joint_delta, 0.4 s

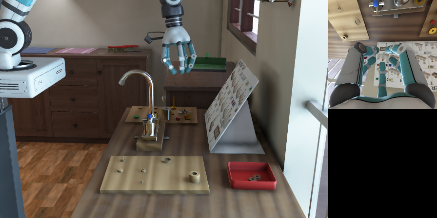R joints -13 23 99 -11 52 -14, 621 88 1082, 14 -12 -98, 84 54 5, 35, tips 0 -26 146, 25 -8 147, 15 21 146, -15 20 146, -24 -8 146. Torso joints 737. Base. Camera 678 -1242 1352, -8 95 -30, 100 8 0

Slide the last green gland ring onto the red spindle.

R403464567515502712501t500500500i500500500m500500500r500500500l500500500 B500500500
